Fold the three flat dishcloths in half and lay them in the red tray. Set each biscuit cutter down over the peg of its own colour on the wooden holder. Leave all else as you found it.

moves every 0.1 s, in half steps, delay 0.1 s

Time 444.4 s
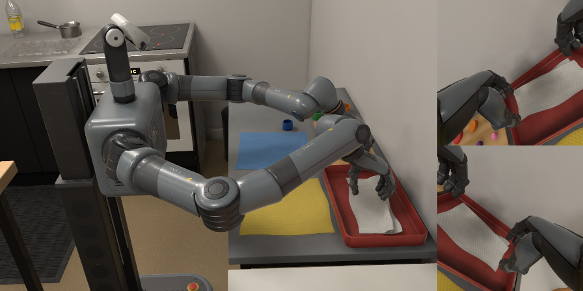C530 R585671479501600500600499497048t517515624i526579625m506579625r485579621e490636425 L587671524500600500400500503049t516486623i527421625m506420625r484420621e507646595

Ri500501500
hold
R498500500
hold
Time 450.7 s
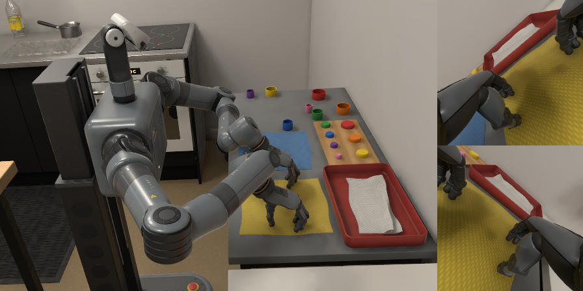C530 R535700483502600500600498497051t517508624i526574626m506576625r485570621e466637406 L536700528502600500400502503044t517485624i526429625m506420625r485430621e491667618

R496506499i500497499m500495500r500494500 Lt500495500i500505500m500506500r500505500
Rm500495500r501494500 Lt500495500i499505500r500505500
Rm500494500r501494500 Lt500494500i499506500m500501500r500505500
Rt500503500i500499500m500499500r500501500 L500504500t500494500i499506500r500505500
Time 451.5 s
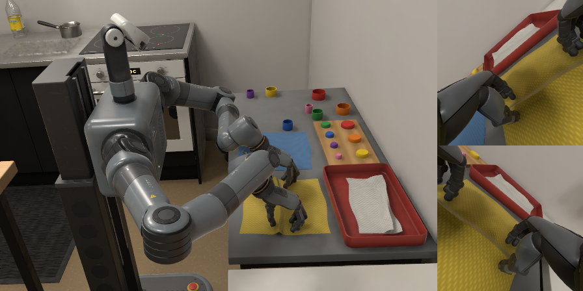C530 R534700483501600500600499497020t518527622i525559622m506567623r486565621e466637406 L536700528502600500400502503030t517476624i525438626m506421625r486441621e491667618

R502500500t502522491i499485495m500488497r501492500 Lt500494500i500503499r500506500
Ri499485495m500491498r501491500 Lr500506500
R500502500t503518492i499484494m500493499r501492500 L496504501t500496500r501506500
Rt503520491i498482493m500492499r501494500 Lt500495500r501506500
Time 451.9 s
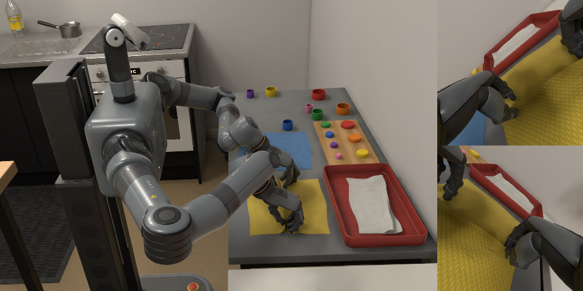C530 R534700483501600500600499497000t518541619i524554622m506555621r487557621e466637406 L536700528502600500400502503023t517470624i525440625m506421625r487448621e491667618

Rt503522490i498480492m500491498r500495500 Lt500495500
Rt503523489m500491497r500495500 Lt500494500
R498506500t504525488i498478491m500489496r500495500 L500506502t500493500
Ri498478490 L502506502t500497499i500501500m500501500r500496500
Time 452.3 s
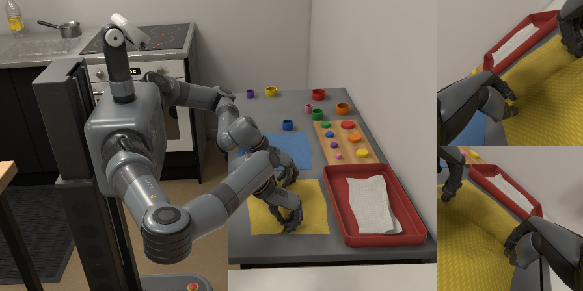C530 R534700483502600500600498497000t517540620i524553624m506553623r487550621e466637406 L535700528501600500400501503019t517467625i525441625m506421625r487453621e491667618

Rt504526487i498477490m500489496 Lt502483494i499510497m500506499r499486500
Rt504528486i498476489m500489495 L504504501t504469486i499518493m500511497r499487500
R498508500i498476489m500488495 Lt505461479i498522489m500513496
R496506499t505530485i498476488 L500502500t505467482i498520490
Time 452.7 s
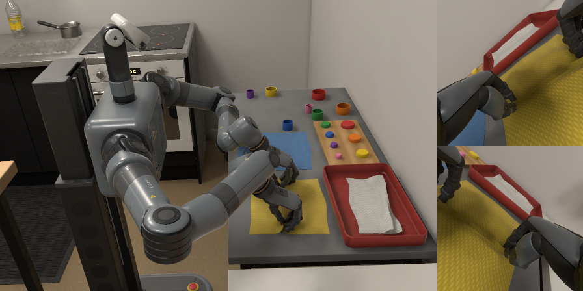C530 R535700483502600500600498497000t517539621i524551625m506551624r487548621e466637406 L536700528501600500400501503003t516457621i524445624m506431623r486440621e491667618

Rm500488494 Lm500505499
Rt505531484i498475487m500488494 L500504502i498522490r500501500
R498506500t505532484m500487494 Lt508476486i498523490m500503500r500502500
Lt508476486
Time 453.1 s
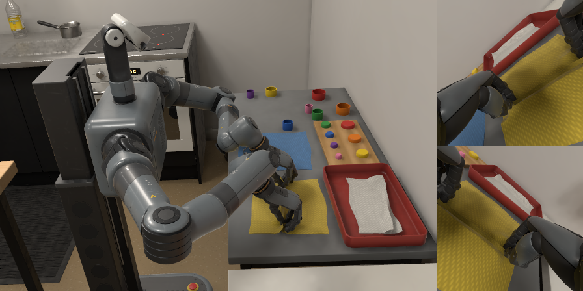C530 R535699483502600500600498497000t517539621i524550625m506551624r487548621e466637406 L536700528502600500400502503000t513450619i524444624m506434622r486440621e491667618

Rm500487493 Lt508475486i498523489m500504499r500502500
R496506499t505533483m500487493 L500506502i498524489
Lm500505499r500502500
R498506500 Lt509475485
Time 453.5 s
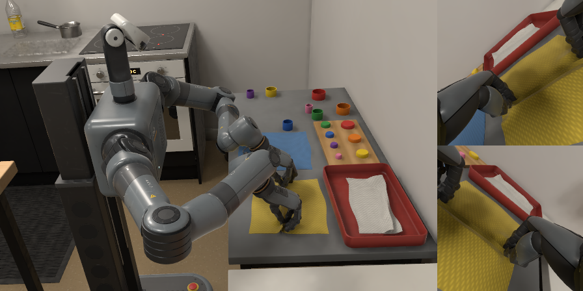C530 R534699483502600500600498497000t517540622i524551625m506550625r487548621e466637406 L536700528502600499400502503000t513449619i524446625m506434623r486442621e491667618

Rm500486492 Li498525488m500506498
Lt509474485r500501500
L498504500
Lr500501500
R498504498 L500506502t509474484m500506498
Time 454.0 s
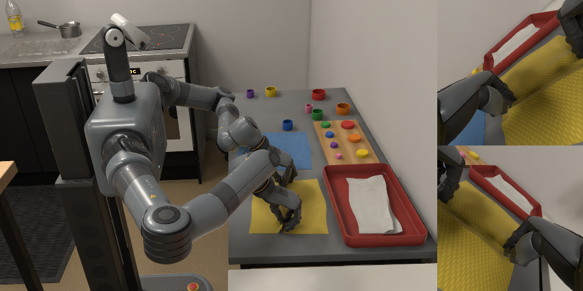C530 R534699483502600500600498497000t517540622i524551625m506550625r487548621e466637406 L536700528502600500400502503000t512449619i524446625m506434623r487443621e491667618

hold
R498506500
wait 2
L500504502
hold
L500506502
hold
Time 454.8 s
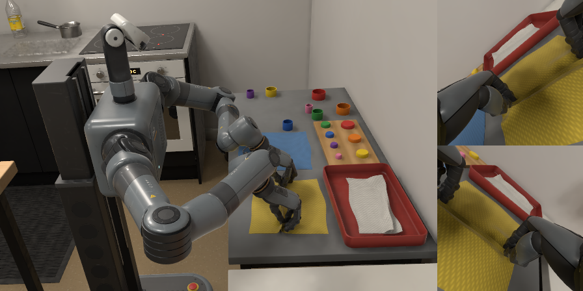C530 R534699483502600500600498497000t517540622i524551625m506550625r487548621e466637406 L536700528502600499400502503000t512449619i524446625m506434623r487444621e491667618

hold
R500504498
hold
Li498525488
hold
L500504502t509474484m500507498r500501500
R500500500 L500500502
R500496500 L500496502
R500494500 L500492502i498525487
R500488500t505533482 L500488502502500500500t510474484
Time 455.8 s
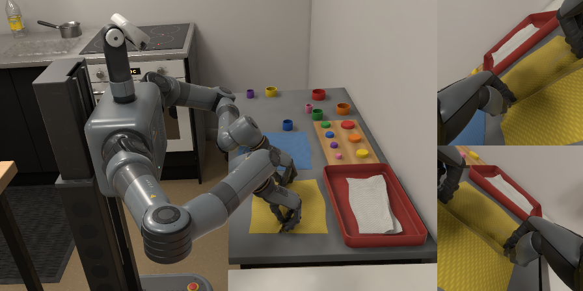C530 R534698483501600500600499497000t517540622i524551625m506550625r487548621e466636406 L536699528501600500400501503000t512448619i524448625m506434624r487444622e491667618

R500484500 L500484502i498524488
R500482500 L500480500
R502482500 L502478500500500502500
R502478498 L502476500
